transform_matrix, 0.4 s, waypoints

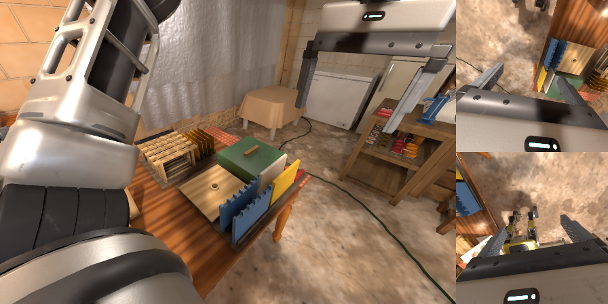R 353 -197 550, 0 0 -100, 0 -100 0, 110. L 387 116 553, 0 0 -100, 0 100 0, 110. Base. Head 46 36. Camera 101 63 645, 57 58 -58, 71 -70 0
right matrix: 1.000 0.000 0.001 0.353 0.000 -1.000 0.001 -0.197 0.001 -0.001 -1.000 0.550; gripper: 0.110
left matrix: -1.000 -0.001 0.000 0.387 -0.001 1.000 0.000 0.116 0.000 0.000 -1.000 0.553; gripper: 0.110
base: 0.000 0.000 0.000
head: 0.795 0.620

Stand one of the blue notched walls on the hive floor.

left matrix: -1.000 -0.001 0.001 0.387 -0.001 1.000 0.000 0.123 -0.001 0.000 -1.000 0.543; gripper: 0.070
head: 0.800 0.619
